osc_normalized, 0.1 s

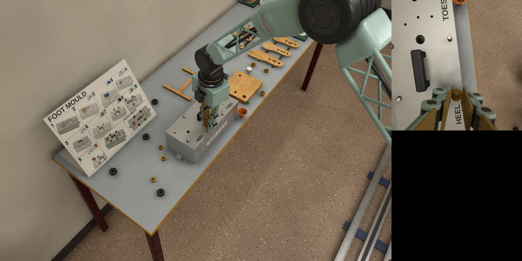R 883 -171 158, 0 0 -100, -96 26 0, 20. Base. Camera 428 548 1187, 36 -50 -79, -81 -59 1

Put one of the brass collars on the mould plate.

[-0.002, -0.005, -0.020, 0.000, 0.000, 0.000, 0.88, 0.000, 0.000, 0.000]
